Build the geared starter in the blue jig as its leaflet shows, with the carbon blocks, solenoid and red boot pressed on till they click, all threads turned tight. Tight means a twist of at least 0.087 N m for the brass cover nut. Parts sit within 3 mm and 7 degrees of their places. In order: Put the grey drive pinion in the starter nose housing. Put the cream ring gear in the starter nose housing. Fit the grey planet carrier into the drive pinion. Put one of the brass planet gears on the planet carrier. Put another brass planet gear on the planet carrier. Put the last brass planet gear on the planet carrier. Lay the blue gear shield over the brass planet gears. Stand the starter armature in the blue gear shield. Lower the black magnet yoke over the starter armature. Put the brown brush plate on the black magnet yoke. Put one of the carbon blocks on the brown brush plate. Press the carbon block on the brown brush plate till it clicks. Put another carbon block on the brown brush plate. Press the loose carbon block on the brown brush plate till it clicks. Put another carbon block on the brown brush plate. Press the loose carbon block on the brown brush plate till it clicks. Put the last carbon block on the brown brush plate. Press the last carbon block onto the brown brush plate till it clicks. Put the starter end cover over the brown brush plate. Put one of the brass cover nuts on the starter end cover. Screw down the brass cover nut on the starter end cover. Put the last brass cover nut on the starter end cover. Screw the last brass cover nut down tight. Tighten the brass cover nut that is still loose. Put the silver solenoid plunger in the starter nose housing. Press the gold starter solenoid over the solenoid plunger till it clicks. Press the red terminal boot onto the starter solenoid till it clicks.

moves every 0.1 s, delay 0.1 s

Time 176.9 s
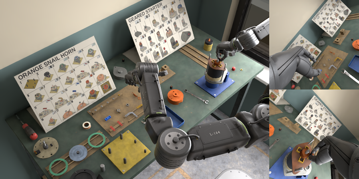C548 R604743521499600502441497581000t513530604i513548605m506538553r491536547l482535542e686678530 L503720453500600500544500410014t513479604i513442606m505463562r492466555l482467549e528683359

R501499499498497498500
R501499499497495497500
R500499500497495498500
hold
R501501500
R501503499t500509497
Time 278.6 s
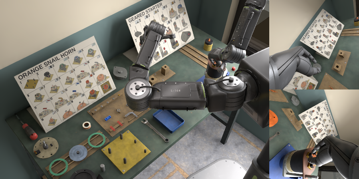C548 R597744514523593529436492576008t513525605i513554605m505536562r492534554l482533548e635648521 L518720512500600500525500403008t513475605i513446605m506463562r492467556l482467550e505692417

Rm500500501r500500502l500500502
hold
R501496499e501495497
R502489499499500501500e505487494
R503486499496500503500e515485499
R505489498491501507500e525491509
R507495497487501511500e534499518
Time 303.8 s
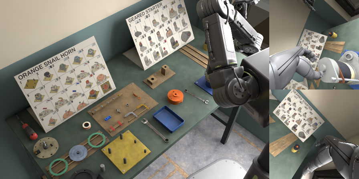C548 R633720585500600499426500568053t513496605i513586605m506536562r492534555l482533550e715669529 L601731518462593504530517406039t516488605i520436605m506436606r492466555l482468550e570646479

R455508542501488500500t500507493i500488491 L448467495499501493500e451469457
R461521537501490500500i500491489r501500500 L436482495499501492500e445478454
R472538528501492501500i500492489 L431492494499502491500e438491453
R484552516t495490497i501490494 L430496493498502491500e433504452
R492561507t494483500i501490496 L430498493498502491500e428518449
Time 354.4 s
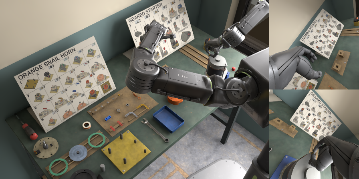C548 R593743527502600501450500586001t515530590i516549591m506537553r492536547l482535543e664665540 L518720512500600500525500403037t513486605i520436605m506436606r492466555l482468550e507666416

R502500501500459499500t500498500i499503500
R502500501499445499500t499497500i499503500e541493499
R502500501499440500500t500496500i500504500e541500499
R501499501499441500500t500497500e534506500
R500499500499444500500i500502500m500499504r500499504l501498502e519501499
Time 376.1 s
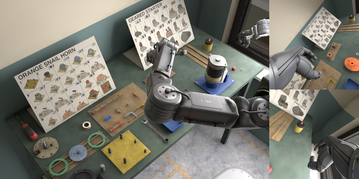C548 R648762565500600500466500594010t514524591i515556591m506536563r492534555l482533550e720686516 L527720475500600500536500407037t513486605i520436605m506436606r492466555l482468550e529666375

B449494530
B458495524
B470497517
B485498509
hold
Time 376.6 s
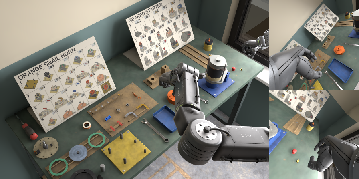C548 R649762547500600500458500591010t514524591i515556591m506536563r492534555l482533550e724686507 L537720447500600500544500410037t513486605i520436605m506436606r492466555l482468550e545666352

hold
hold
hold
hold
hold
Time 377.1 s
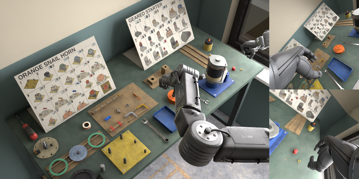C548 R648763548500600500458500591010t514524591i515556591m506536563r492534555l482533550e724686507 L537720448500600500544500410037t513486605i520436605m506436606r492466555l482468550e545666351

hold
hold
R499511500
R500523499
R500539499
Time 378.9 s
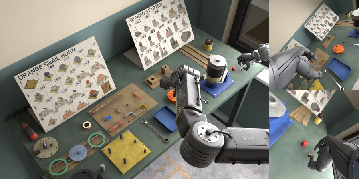C548 R648784548500600500457500591010t514524591i515556591m506536563r492534555l482533550e717694509 L537720448500600500544500410037t513486605i520436605m506436606r492466555l482468550e545666352

hold
hold
R501505499
R501511499
R501514499
R501513499
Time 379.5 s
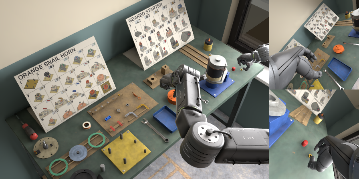C548 R648785548500600500458500591010t514524591i515556591m506536563r492534555l482533550e716695509 L537720448500600500544500410037t513486605i520436605m506436606r492466555l482468550e545666352

hold
R501504499
hold
hold
hold
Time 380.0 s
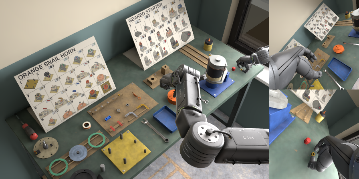C548 R648789548500600500458500591010t514524591i515556591m506536563r492534555l482533550e715697509 L537720448500600500544500410037t513486605i520436605m506436606r492466555l482468550e545666352

R501501499
R501502499
R501503499
R501504499
hold
Ri500500501
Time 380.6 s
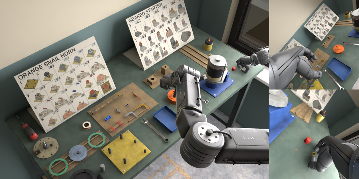C548 R648789548500600500458500591010t514524590i515556591m506536563r492534555l482533550e715698509 L537720448500600500544500410037t513486605i520436605m506436606r492466555l482468550e545666352

R501503499500500500500t501499500
Rt501502500i500498501
Rt500504500i500496501
hold
Ri500496501
Rt500502501i500496501
Ri500496501
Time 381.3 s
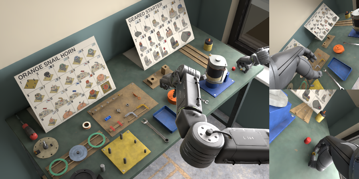C548 R648789548500600500458500591004t514527590i515551591m506536563r492534555l482533550e715698509 L537720448500600500544500410037t513486605i520436605m506436606r492466555l482468550e545666352

Rt500502501i500496501
Ri500496501
Rt500499500i500500501
Rt501504498i501496498m500500499r500500499l500500499
Rt502510494i502491494m500500497r500500497l500500498
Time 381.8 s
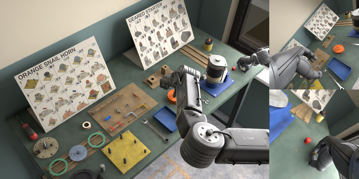C548 R648789548500600500458500591001t514528590i515548591m506536563r492534555l482533550e715698509 L537720448500600500544500410037t513486605i520436605m506436606r492466555l482468550e545666352

Rt502514492i502488492l501500498
Rt502513493i502488493m500500497l501500498 L501499499
Rt502514493i502487493m500500497r500500498l501501498
Rr500500498
R501502498500500500500m500500497r500500498l500500498
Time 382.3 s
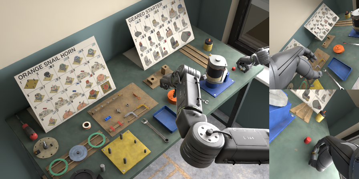C548 R648789548500600500458500591000t515529590i516547590m506537558r492534552l483533547e715698509 L537720448500600500544500410037t513486605i520436605m506436606r492466555l482468550e545666352

hold
Rm500500497r500500498l500500498
hold
R502501499
R502498499m500501498r500501498l500501499
R502493499
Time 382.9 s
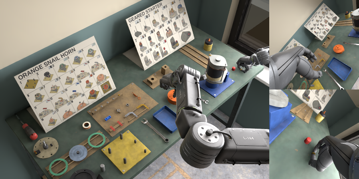C548 R648789548500600501458499591000t515529590i516547591m506537554r492534549l482533544e715698509 L537720448500600500544500410037t513486605i520436605m506436606r492466555l482468550e545666352

R501488499
R501477499
R500464499e510482499
R500452499r499501499l500501499e514476498
R500442499e518474496
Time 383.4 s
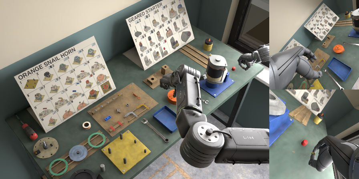C548 R649783548500600500458500591001t515529590i516547591m506538553r492535548l482534544e718695508 L537720448500600500544500410037t513486605i520436605m506436606r492466555l482468550e545666351

R501438499e519475494 Le500500503
R500435499e519478493
R496436495e514480494
R488439487e505481497
R478450477e492483502
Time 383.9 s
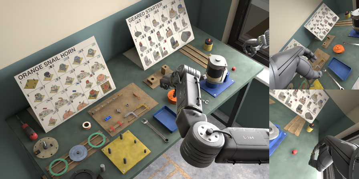C548 R648754547499600501458499591001t515529590i516547591m506538553r491536547l482535543e727683506 L537720448500600500544500410037t513486605i520436605m506436606r492466555l482468550e545666352

R466465467e478485507
R458479460500500499500e465487511
R454488456e456489512
R453493454501500499500e452489511
R454495454e449492509
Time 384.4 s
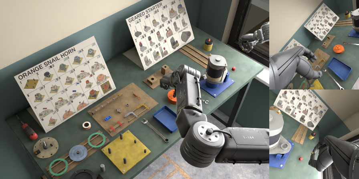C548 R632742532500600501458499591001t515529590i516547591m506538553r491536547l482535543e714677509 L537720448500600500544500410037t513486605i520436605m506436606r492466555l482468550e545666352

R454494454e445492506
R454494454e442486502
R459495459e443480497
R467496467500499500500e451477493
R478498478e466481493
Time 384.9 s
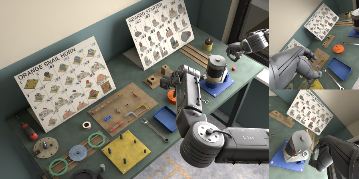C548 R615740515501600502458499591001t515529590i516547591m506538553r491536547l482535543e695673510 L537720448500600500544500410037t513486605i520436605m506436606r492466555l482468550e545666352

R489498488500500500500
hold
hold
hold
hold
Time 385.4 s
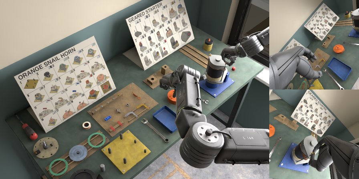C548 R609740510501600502458499591001t515529590i516547591m506538553r491536547l482535543e686667508 L537720448500600500544500410037t513486605i520436605m506436606r492466555l482468550e545666351

hold
hold
hold
R502500500
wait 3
R501501499
R502502499
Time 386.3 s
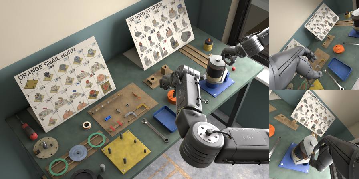C548 R609740510501600502458499591001t515529590i516547591m506538553r491536547l482535543e686668508 L537720448500600500544500410037t513486605i520436605m506436606r492466555l482468550e545666351

R502504499
R502505500i503487491
R501504500
hold
hold
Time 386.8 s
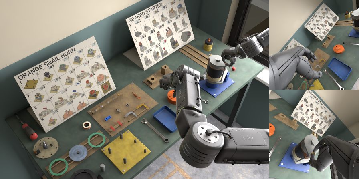C548 R609742510501600502458499591001t515529590i515547591m506538553r491536547l482535543e686669509 L537720448500600500544500410037t513486605i520436605m506436606r492466555l482468550e545666351

hold
R501501499
R501502499t501511495i502490494
R501502500t500504498i501496498
Rt500499500i500501500
R501500499t500498500
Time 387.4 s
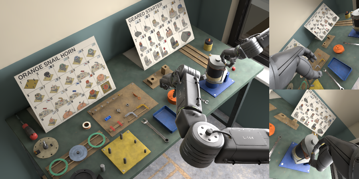C548 R609743510501600502458499591001t515529590i516547592m506538553r491536547l482535543e686669509 L537720448500600500544500410037t513486605i520436605m506436606r492466555l482468550e545666351

Rt500497500i499502500
Rt500497500i499503500
Rt500495500i499506500m500500501r500499501l500499501
Rt500497500m500499505r500498503l500500502
Rm500500505r500499505l500499503
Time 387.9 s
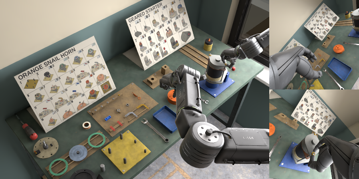C548 R609743510501600502458499591009t515524590i515553592m506537554r491535548l482535544e686669509 L537720448500600500544500410037t513486605i520436605m506436606r492466555l482468550e545666351

Rm500500505l501498504
Rm500500505r500500502l501498504
Rr500500502l500500502
Rm500500503l500500502
Rr500500502
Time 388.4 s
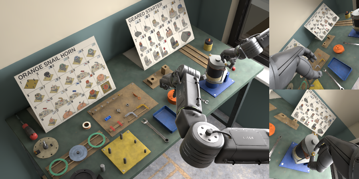C548 R609743510501600502458499591009t515524590i515555592m506537561r491534553l482533548e686669509 L537720448500600500544500410037t513486605i520436605m506436606r492466555l482468550e545666351

Rr500500502
Rl500500501
hold
R501499500500487499500t500501500i500499500r500500501
R501499499499464499500t500504499i501496498m500500499r501500500l501500500e527501503
R501499499498444499500t500501500i500499500m500500501r500500501
R502499499498433499500t500504499i500496499m500500499r500500499
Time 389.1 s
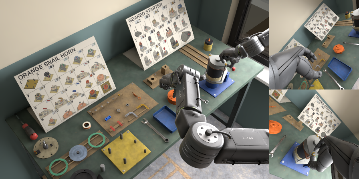C548 R609743510502600501438501578007t515525590i515553591m506537562r492534555l482533550e689669509 L536720448500600500544500410037t513486605i520436605m506436606r492466555l482468550e545666351

R502499500498432500500t500499501i500500501m500500501r500500501e531505501
R500498501499437501500t500503499i500496499m500500499r500500499l500500499
R498497501499442502500t500499501i500501501m499500501r500500501l500500501e511519503
R498497501499443502500
R499498500498441502500i500503501l500500501
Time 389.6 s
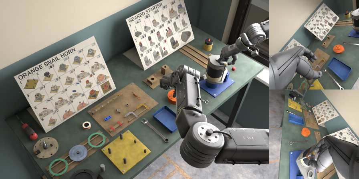C548 R609743510504600502401504489005t515527590i515552592m505537562r492534555l482533550e701674510 L537720448500600500544500410037t513486605i520436605m506436606r492466555l482468550e545666351

R500499499497436501500i500501500
R500499498497432501500e461529502
R499499497497439501500t500505500i500494500
R499498497497460501500i500495500
Ri500495500
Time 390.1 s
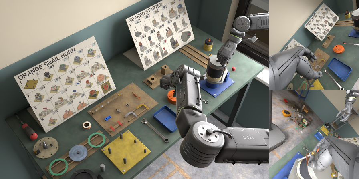C548 R608743510501600502440502420004t515528591i515551592m505537562r492534556l482533550e691685511 L537720448500600500544500410037t513486605i520436605m506436606r492466555l482468550e545666351

R501499498500495500500t500501500i501494500
R502499498500507500500t500499499i501497499
R502500499501521500500t500504497i501494496m500500498r500500498l500500498
R503500500501534500500t501508495i501492494m501500497e525492502
R503499500501542501500t502509495r500500497l501500498 Le499501502
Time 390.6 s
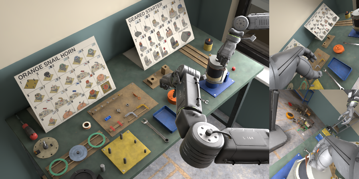C548 R608743509502600502433502426001t514529590i515548592m505537561r492534554l482533549e692685511 L537720448500600500544500410037t513486605i520436605m506436606r492466555l482468550e545666351

R503499500500545501500t502510495i502490494m500500497l501500498e528481499
R502500500500546501500m500500497r500500498
R502500500501546501500r500500498l500500498
R502500499501546501500m500500497r500500498l500500498
R503500499501546501500r500500498e504480497
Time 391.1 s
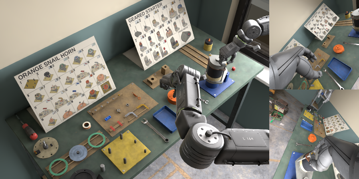C548 R608743510503600502401503484000t515530590i515548592m506537557r492534551l482533546e700675511 L537720447500600500544500410037t513486605i520436605m506436606r492466555l482468550e545667351

R503500498500545502500
R502500498500546502500m500500498r500500498l500501498
R502499499501546502500
R502499499502546502500
R501499499502546502500t501509496m500501499r500501498l500501499
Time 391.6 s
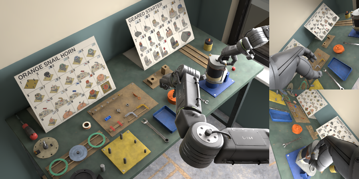C548 R609743510502600501413502549000t515530590i515548592m505537554r492534549l482534544e699673510 L537720448500600500544500410037t513486605i520436605m506436606r492466555l482468550e545666351

R501499499502546502500e470499499
R501500499501546501500e464493497
R501500499501540501500
R502500499501526500500e475492496
R502500499501513500500t501505498i501494497r500501500
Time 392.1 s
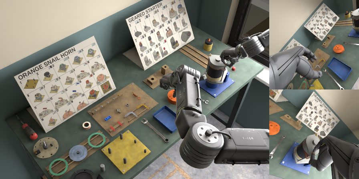C548 R609743509501600501456500590001t514530590i515548592m505538553r492535547l482535543e687671509 L537720448500600500544500410037t513486605i520436605m506436606r492466555l482468550e545666351

R502500500501504500500t500501500i500499500r500501500
R502500500500491500500t500499500i500501500r500499500
R502500501500471499500t500498500i500502500r500499500e522499502
R502500501499453499500t500497500i500503500
R501500501499443499500t500496500i500503500e535498501
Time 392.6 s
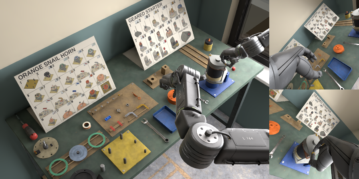C548 R609743510503600501436501577003t515528590i515550592m505538553r492534548l482535543e692670510 L537720448500600500544500410037t513486605i520436605m506436606r492466555l482468550e545666351

R501498501499440500500t500495500i499505499m500499503r500500502l500499502e532504501
R501499500499441500500t500497500m500499506r500499505l500499503
R499498501499444501500m500498506e515512502
R498497501499446502500t500500501m500500505l501498503e511527504
R498497501498446502500m500500504r500500502l501498503e501541506
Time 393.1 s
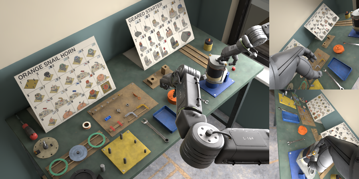C548 R609743510504600502400504503009t515524590i514555591m505536559r492533552l482533546e701673510 L537720448500600500544500410037t513486605i520436605m506436606r492466555l482468550e545667351

R499498500498443501500i500499500
R499499499497440501500t500501500r500500503l500500503
R499499498497439501500t500502499l500501502
R500499496497439501500t500501500e456518499
R500498496498454501500t500502499i500498499
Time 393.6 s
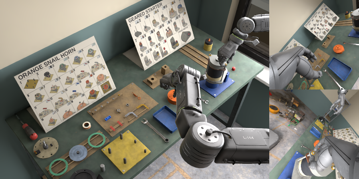C548 R608743510502600502426503433007t515525590i515555591m505536562r492533555l482532550e696686512 L537720448500600500544500410037t513486605i520436605m506436606r492466555l482468550e545666351

R500498497499474501500t500505498i501494498m500500498r500500498l500500498
R501498498500490500500t501509496i502491496m500500497
R502499499t500498501i500500501m500500501r499500500l499500500
Rt500497501l500500501
Rt500496502i499505503m500500502
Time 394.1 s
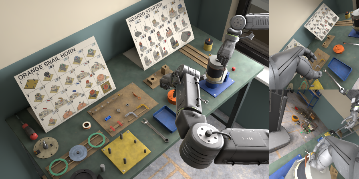C548 R608742509501600500451501413004t515527590i515551591m505536562r491533555l482533550e687688511 L537720448500600500544500410037t513486605i520436605m506436606r492466555l482468550e545667351

R501500499501501500500t500502501i500497501m500500501
R501500500501504500500t500505500
R501500500500507500500i500495500
R501500500500507500500t500504500i501495500
R502499500500510500500t500500499i500498499
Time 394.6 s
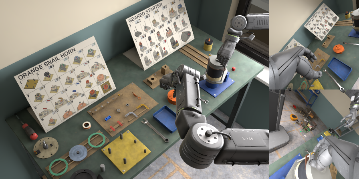C548 R608743509502600501447502415000t514530591i515549592m506536562r491533555l482533550e688688511 L537720448500600500544500410037t513486605i520436605m506436606r492466555l482468550e545667351

R502500499501521500500t501504497i501494496m500500498r500501499l500500499
R502500500501533501500t501508495i501491494m500500497r500500497l501500498
R502499500501541501500t501509495i502490494e529489501
R503499500500545501500m500500497r500500498l501500498
R502499500500546501500m500500497r500500498l501500498e521480499
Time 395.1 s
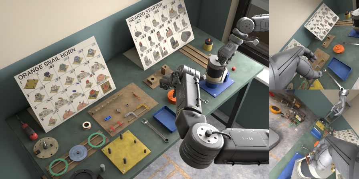C548 R608743510502600502418503443000t515530590i515548592m506536560r491533553l482533548e696686512 L537720448500600500544500410037t513486605i520436605m506436606r492466555l482468550e545667351

R502500499501546501500t501509496r500500498
R502500499501546502500m500500497r500500498l500500498
R502500499501545502500e504478497
R502500499500545502500i502489494m500500497r500500498l500500498
R502500499500545501500
